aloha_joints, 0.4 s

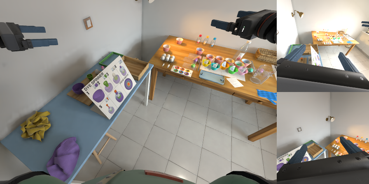R joints 16 84 0 143 40 -42 -131, 635 -343 641, 93 32 -16, 35 -93 14, 110. L joints 11 52 21 139 -93 66 -4, 582 339 603, 68 -67 -29, -71 -70 -5, 110. Torso joints 848. Base. Head 0 50. Camera 138 -2 803, 64 0 -77, 0 -100 0
[0.196, 0.914, 0.373, 2.422, -1.618, 1.149, -0.074, 1.00, 0.273, 1.458, -0.001, 2.489, 0.702, -0.739, -2.293, 1.00, 0.848, 0.000, 0.000, 0.000, -0.001, 0.868]

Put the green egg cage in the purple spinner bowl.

[0.193, 0.914, 0.377, 2.423, -1.617, 1.150, -0.075, 1.00, 0.274, 1.458, -0.001, 2.491, 0.701, -0.742, -2.292, 1.00, 0.848, 0.020, -0.007, -0.031, -0.001, 0.868]
